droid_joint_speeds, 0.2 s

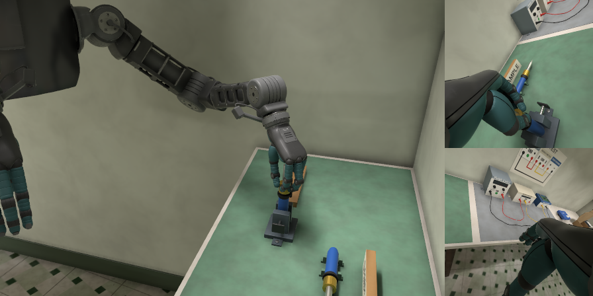R joints 83 33 -75 99 -128 85 -117, 605 -86 287, 0 0 -100, 100 0 0, 96, tips 15 -12 123, 21 106 124, 4 106 125, -13 107 122. L joints 18 47 -2 93 47 -73 2, 580 464 134, -1 0 -100, -100 3 1, 10, tips 22 -35 122, 23 -57 123, 6 -64 124, -10 -41 58. Torso joints 367. Base. Camera 1217 -103 633, -76 48 -43, 53 85 0

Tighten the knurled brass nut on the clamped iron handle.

[0.00, -0.01, 0.00, -0.02, 0.00, 0.00, 0.00, 0.00, 0.000, 0.000, 0.000, 0.000, 0.000, 0.000, 0.000, 0.000, 0.000, 0.000, 0.000, 0.000, 0.49, 0.11, -0.21, -0.81, 1.43, -0.23, -2.44, 0.99, -0.018, 0.032, 0.012, 0.004, -0.017, 0.006, 0.001, -0.022, 0.007, 0.000, -0.004, -0.005, 0.000, 0.000, 0.000, 0.00]
